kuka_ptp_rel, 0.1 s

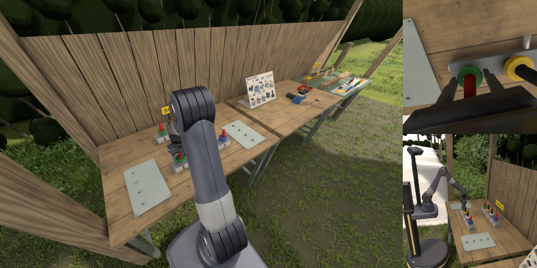R joints 8 38 91 0 50 -15, 497 -61 945, 0 0 -100, 13 -99 0, 63. Torso joints 546. Base. Camera 11 108 1579, 62 -41 -67, -55 -84 0

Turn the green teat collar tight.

PTP_REL {A1 -0.08, A2 -0.06, A3 0.07, A4 -0.01, A5 0.01, A6 -11.12}
